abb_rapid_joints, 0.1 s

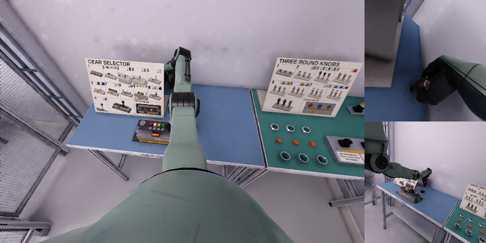R joints -7 63 32 24 -64 -61, 885 174 914, 18 -11 -98, 52 86 0, 44, tips 19 23 149, 31 86 151, 8 85 150, -13 48 80. Torso joints 590. Base. Camera 102 8 1560, 58 6 -81, 11 -99 0
MoveAbsJ [-6.6,62.7,32.0,24.5,-64.2,-60.9], vmax, fine, tool0;
g_MoveTo 43.6;
Set_thumb [19.3,22.5,149.3];
Set_index [30.7,85.8,150.6];
Set_middle [8.1,84.7,150.3];
Set_ring [-13.4,48.4,79.6];
Set_torso [590.0];
Set_base [0.0,0.0,0.0];

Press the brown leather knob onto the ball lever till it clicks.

g_MoveTo 27.4;
Set_thumb [19.8,35.6,147.3];
Set_index [30.2,77.7,149.1];
Set_middle [8.2,80.7,148.8];
Set_ring [-13.4,48.4,78.1];
Set_base [0.2,0.0,0.0];
